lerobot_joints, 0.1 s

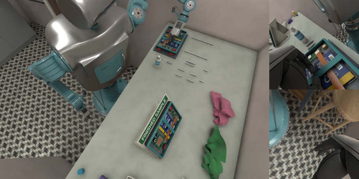R joints -44 15 0 130 -1 -73 2, 92 -304 583, -58 -24 -78, 79 5 -61, 96, tips 15 -12 123, 21 106 124, 4 106 125. L joints 62 126 -79 115 146 -64 -103, 236 467 873, -3 -3 -100, -32 95 -2, 3, tips 18 -33 106, 18 -58 108, 7 -45 64. Torso joints 198. Base. Camera 590 -195 1544, -33 29 -90, 68 74 -2
{"right_j1.pos": -44.1, "right_j2.pos": 14.9, "right_j3.pos": 0.0, "right_j4.pos": 130.1, "right_j5.pos": -1.2, "right_j6.pos": -73.2, "right_j7.pos": 2.4, "right_grip.pos": 100, "right_thumb_x.pos": 15.0, "right_thumb_y.pos": -12.0, "right_thumb_z.pos": 123.1, "right_index_x.pos": 21.2, "right_index_y.pos": 105.6, "right_index_z.pos": 124.3, "right_middle_x.pos": 4.1, "right_middle_y.pos": 106.3, "right_middle_z.pos": 125.3, "left_j1.pos": 62.0, "left_j2.pos": 125.9, "left_j3.pos": -78.8, "left_j4.pos": 115.4, "left_j5.pos": 146.0, "left_j6.pos": -63.9, "left_j7.pos": -103.2, "left_grip.pos": 3, "left_thumb_x.pos": 17.6, "left_thumb_y.pos": -33.4, "left_thumb_z.pos": 106.3, "left_index_x.pos": 18.3, "left_index_y.pos": -58.1, "left_index_z.pos": 107.7, "left_middle_x.pos": 6.6, "left_middle_y.pos": -44.6, "left_middle_z.pos": 63.7, "t1.pos": 197.8, "forward.pos": 0.0, "left.pos": 0.0, "turn_left.pos": 0.0}

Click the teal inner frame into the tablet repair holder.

{"right_j1.pos": -44.0, "right_j2.pos": 14.8, "right_j3.pos": -0.1, "right_j4.pos": 130.2, "right_j5.pos": -1.4, "right_j6.pos": -73.5, "right_j7.pos": 2.4, "right_grip.pos": 100, "right_thumb_x.pos": 15.0, "right_thumb_y.pos": -12.0, "right_thumb_z.pos": 123.1, "right_index_x.pos": 21.2, "right_index_y.pos": 105.6, "right_index_z.pos": 124.3, "right_middle_x.pos": 4.0, "right_middle_y.pos": 106.3, "right_middle_z.pos": 125.3, "left_j1.pos": 62.0, "left_j2.pos": 124.8, "left_j3.pos": -80.2, "left_j4.pos": 115.0, "left_j5.pos": 145.6, "left_j6.pos": -62.8, "left_j7.pos": -103.9, "left_grip.pos": 0, "left_thumb_x.pos": 19.8, "left_thumb_y.pos": -51.2, "left_thumb_z.pos": 95.7, "left_index_x.pos": 21.5, "left_index_y.pos": -42.7, "left_index_z.pos": 99.0, "left_middle_x.pos": 6.6, "left_middle_y.pos": -44.6, "left_middle_z.pos": 62.7, "t1.pos": 197.4, "forward.pos": 0.0, "left.pos": 0.0, "turn_left.pos": 0.0}
